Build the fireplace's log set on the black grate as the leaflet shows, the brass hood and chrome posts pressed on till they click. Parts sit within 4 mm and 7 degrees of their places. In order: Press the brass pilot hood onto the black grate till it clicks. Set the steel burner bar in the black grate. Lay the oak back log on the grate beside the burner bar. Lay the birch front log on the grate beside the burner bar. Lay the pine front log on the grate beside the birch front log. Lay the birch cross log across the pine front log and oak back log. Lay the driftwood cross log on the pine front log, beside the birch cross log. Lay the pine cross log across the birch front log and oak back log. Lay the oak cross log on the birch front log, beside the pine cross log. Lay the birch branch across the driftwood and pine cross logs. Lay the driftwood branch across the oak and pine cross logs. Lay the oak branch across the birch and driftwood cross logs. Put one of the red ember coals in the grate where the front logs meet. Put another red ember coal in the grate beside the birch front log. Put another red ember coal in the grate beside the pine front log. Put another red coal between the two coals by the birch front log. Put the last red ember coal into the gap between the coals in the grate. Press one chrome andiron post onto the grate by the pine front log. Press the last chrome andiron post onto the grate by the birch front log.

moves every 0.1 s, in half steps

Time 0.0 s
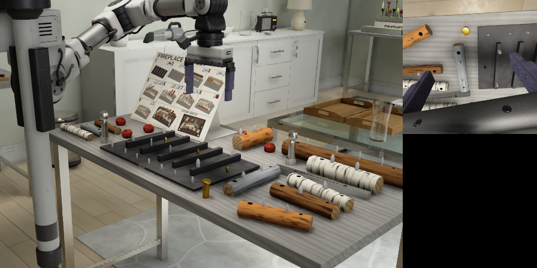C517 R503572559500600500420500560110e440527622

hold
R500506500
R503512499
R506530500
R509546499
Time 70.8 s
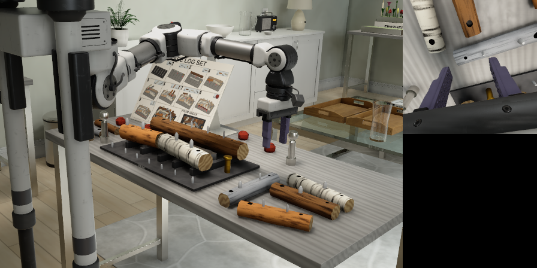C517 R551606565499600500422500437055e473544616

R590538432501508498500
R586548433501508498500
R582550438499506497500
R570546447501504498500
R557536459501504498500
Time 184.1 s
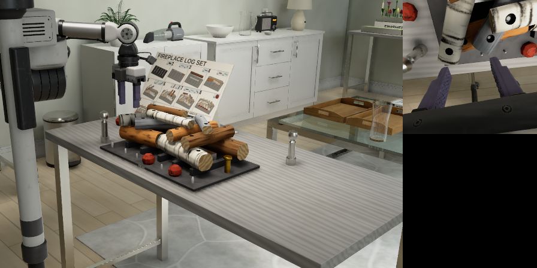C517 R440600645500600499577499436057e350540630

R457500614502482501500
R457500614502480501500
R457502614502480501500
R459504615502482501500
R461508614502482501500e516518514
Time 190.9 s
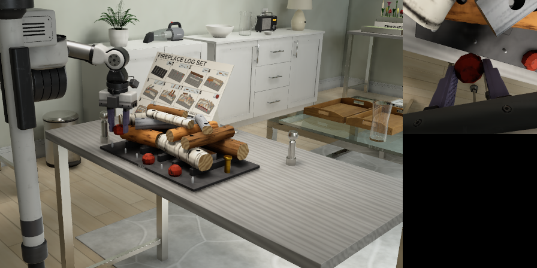C517 R435619627500600499596500471037e346544627

R512522483
R505510493
hold
hold
hold
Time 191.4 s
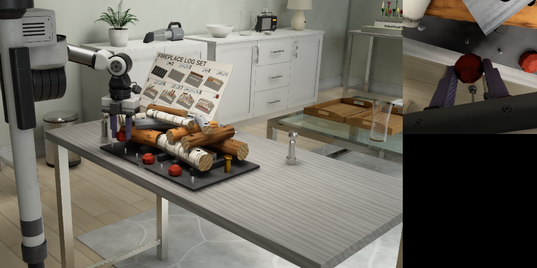C517 R437622624500600499596499471037e348546629

R502508507502500501500
R505518515
R509530522
R510536525
R506532519
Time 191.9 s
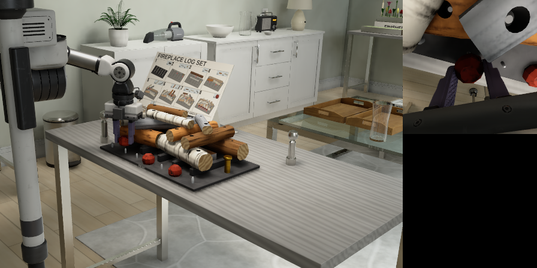C517 R438628629500600500596500471037e350548631

R503522510
R501510503
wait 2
R500500500
R499502502
R499504502499500502500
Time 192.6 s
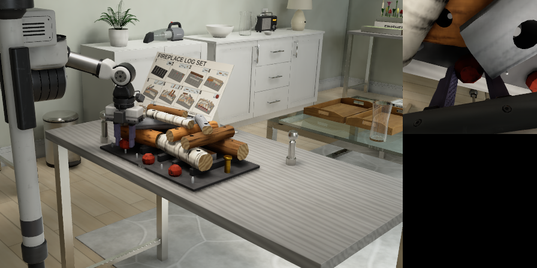C517 R439630630500600500596500471037e351550632

R500508500
R500510500
R498512499
R500510500
R500510500
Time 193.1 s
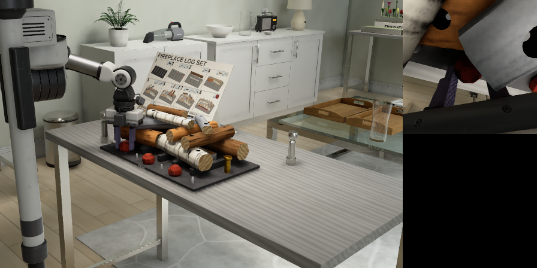C517 R439633630499600500596501471037e351551632

R500510500
R500512500
R500512500
R499512502
R499510502
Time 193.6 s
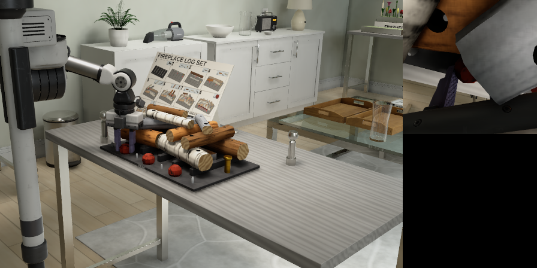C517 R439635630499600500596500471037e352552633

R500500500
hold
hold
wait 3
R500500500500500500510
hold
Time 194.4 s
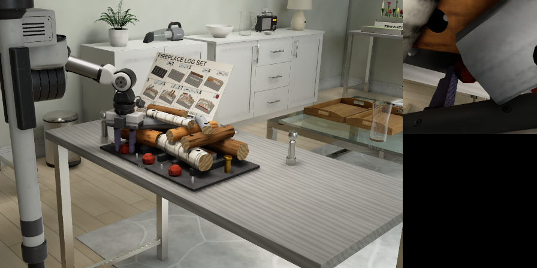C517 R439635630499600500596501471037e352552633

hold
hold
hold
hold
R499492502
R500480500
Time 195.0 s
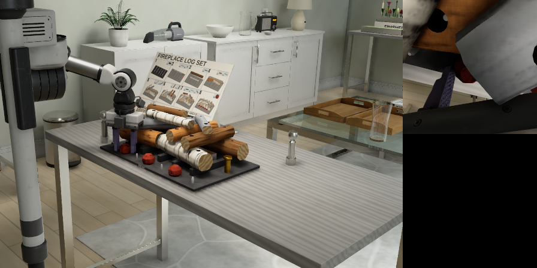C517 R439634630499600500596501471047e352552633

R500458500501500498500
R500438500
R500416500
R501402503
R495400513500502500500
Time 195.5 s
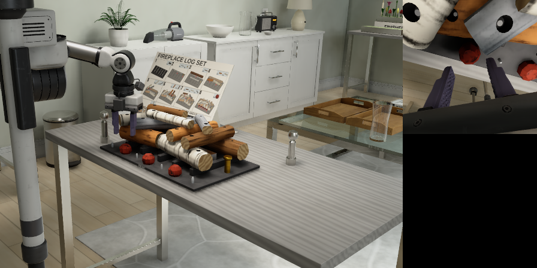C517 R438618630500600500596500471047e349543630

R488410528498504499500
R477428547498506499500
R472446566500506500500
R469466587500508500500
R471482598499510502510
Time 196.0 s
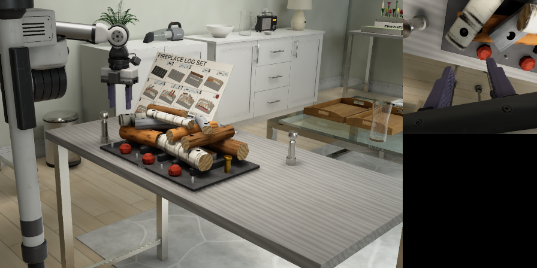C517 R433601643500600500594500467047e344537624

R481492608499510502500e508520513
R496496611502512501500
R515498612502512501500
R526502611502512501500
R536510606502512501500
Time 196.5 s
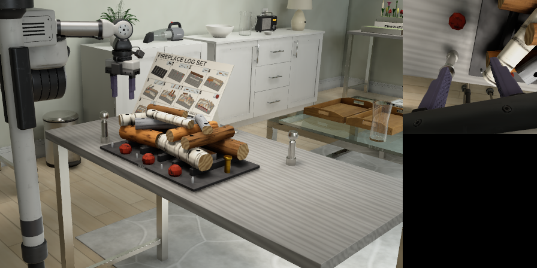C517 R433600670500600499591500458057e352541631

R540522601502512501500
R544538590503512499500
R546554578503510499500
R548570562502508501500
R548578551502506501500
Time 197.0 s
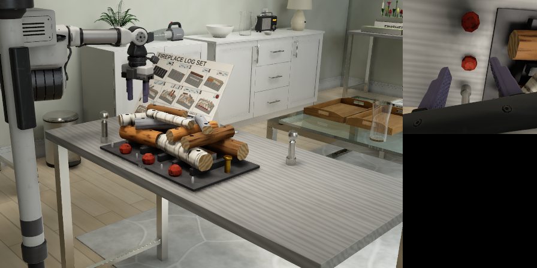C517 R443610691500600499586500450057e368549640

R543574539502504501500
R536560530503504499500
R525542520
R515526512
R506512506
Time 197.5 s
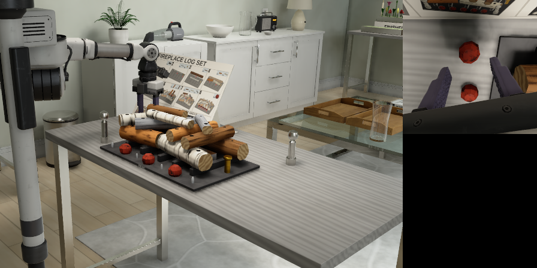C517 R451623698500600500585500447057e378556644

hold
hold
hold
R500510500
R500522500
R500544500
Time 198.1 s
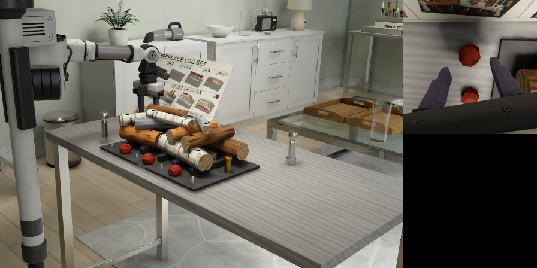C517 R451625698500600500585500447057e379557644

R500558500
R498560499
R498548499
R500530500
R500516500
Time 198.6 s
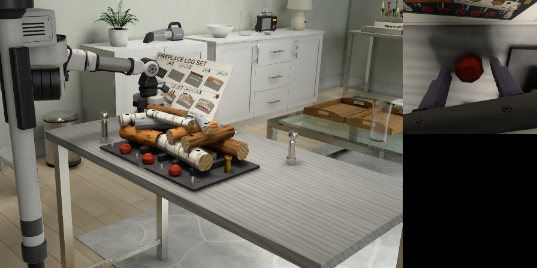C517 R451638698500600500585500447057e379563644

R499506502
hold
R500500500
R500500500500500500460
R500500500499500502460
R500500500499500502460
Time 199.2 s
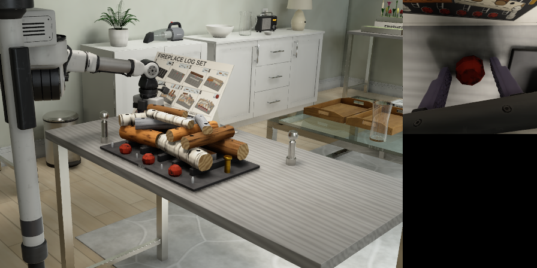C517 R451638698500600500585500447057e380564645

hold
hold
R500500500501500498460
hold
R500500500500500500500
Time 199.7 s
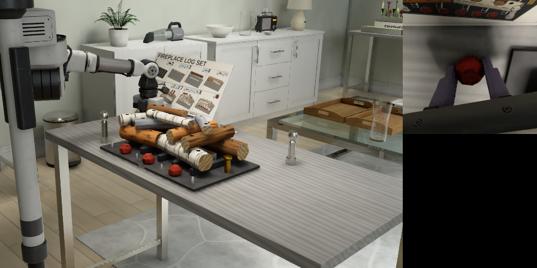C517 R451638698500600500585500447037e379564644

R500500500
hold
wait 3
R498494495500502500500
R496484488
R494468476500504500500
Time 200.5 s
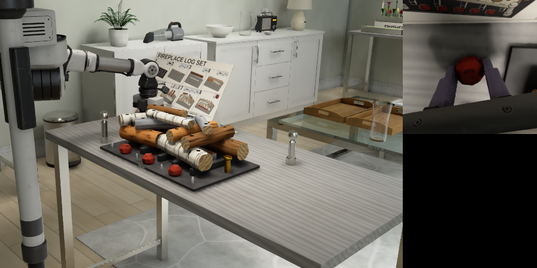C517 R450637697500600500585500447037e379563644

R491454465500504500500
R485438452498506499500
R480426442498508499500
R479414435498510499500
R478412431498510499500
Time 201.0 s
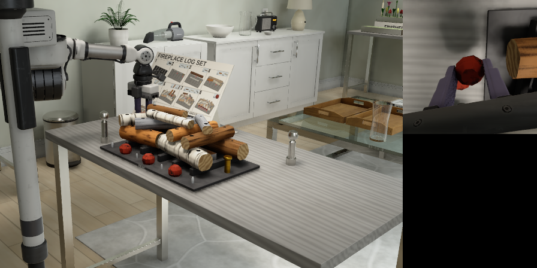C517 R447621685500600500581500442037e368553641

R480410431498510499500e454454475
R481414429497510501500e458456474
R487422423497510501500e466462477
R495434418499512502500
R504454410500514500500
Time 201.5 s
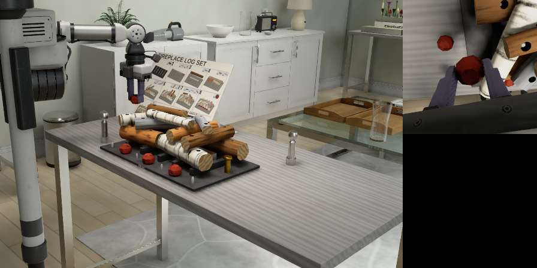C517 R443601667500600500576500435037e358543635

R514468403498516499500
R521484395498516499500
R526494391497516501500
R530500387498518499500
R532500388498518499500
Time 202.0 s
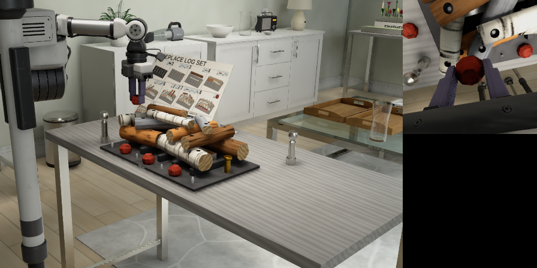C517 R448597641500600500566500425037e358538633

R533506391498518499500
R537514396497516501500
R541526402498516499500
R545536410500514500500
R546548419500514500500
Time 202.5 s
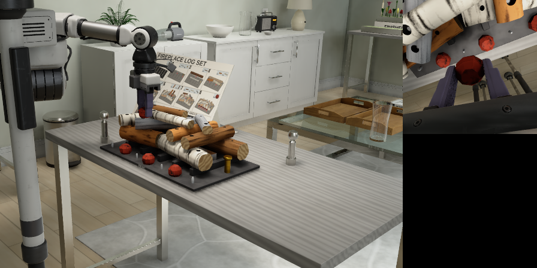C517 R457602616500600500554500416037e370536638

R548552430500512500500e584516528
R542548443498510499500e575522523
R533540455500508500500e564518517
R523526470
R514516484501502498500
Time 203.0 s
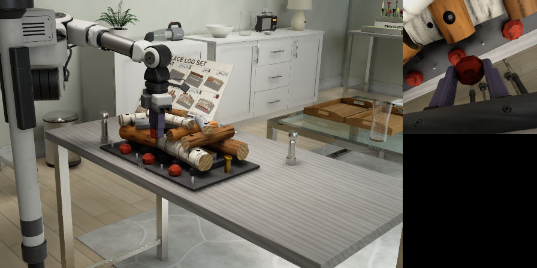C517 R467612602499600500547500412037e388540643

R506506494
hold
hold
hold
R501510498
R505522493499500502500
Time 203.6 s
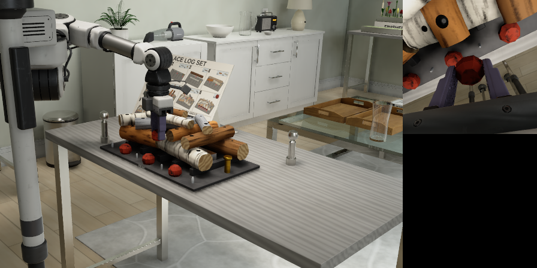C517 R467614601500600500547500412037e389541644

R509544486
R511560483
R509566482
R508558484
R506540489
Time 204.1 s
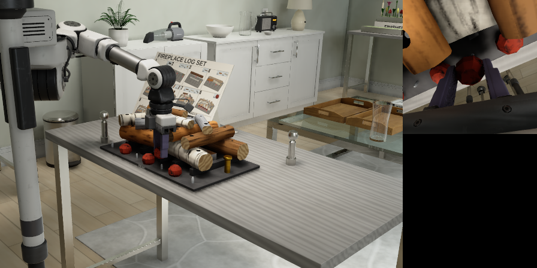C517 R470627597499600499547500412037e396547645

R504524495
hold
hold
R500500500
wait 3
R500502500
R500506500
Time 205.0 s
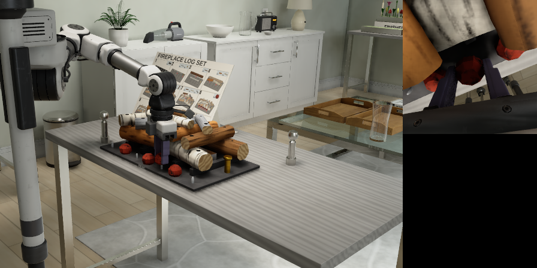C517 R470630597500600499547500412037e398549646

R500510500
R500510500
R500510500501500498500
R500510500
R500512500
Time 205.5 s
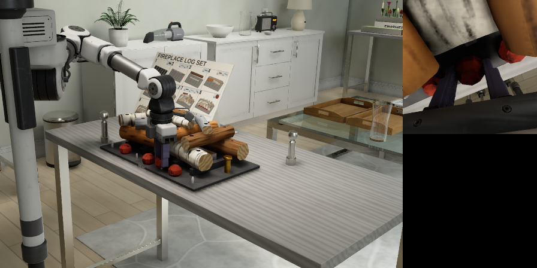C517 R470633597500600500547500412037e398550646

R500512500
R500512500
R500510500
R500510500
R500510500
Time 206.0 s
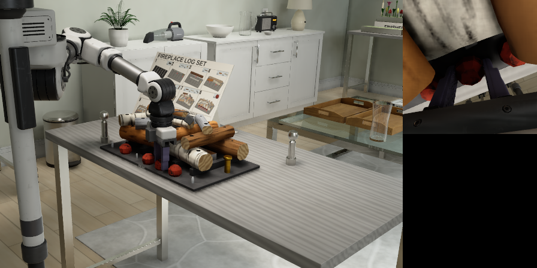C517 R470635597500600500547500412037e398551646

hold
R500500500
hold
R500500500500500500500
hold
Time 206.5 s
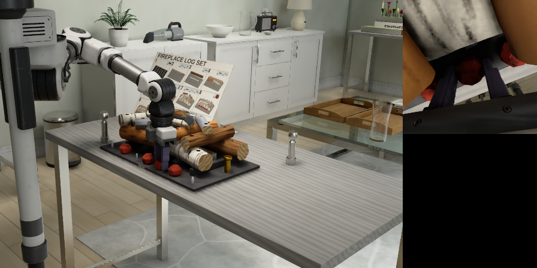C517 R470635597500600500547500412037e398551646

hold
hold
R500500500500500500510
hold
hold
hold
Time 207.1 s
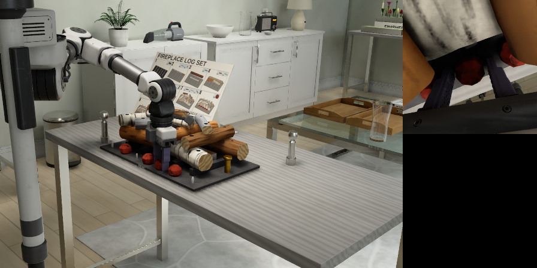C517 R470635597500600500547500412047e399551646

hold
hold
R500490500
R500478500
R494460506
R485446512
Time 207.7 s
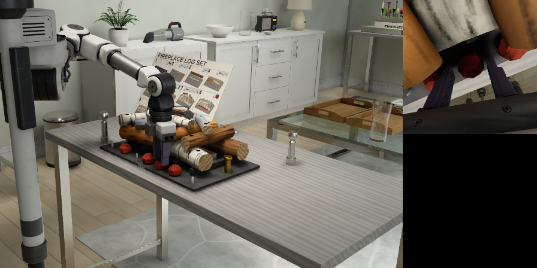C517 R470630597500600500547500412047e397549646

R470428523500498500500
R456418533500496500500
R441418545498494499500
R432422554497494501500
R427430563499494502500e380480461
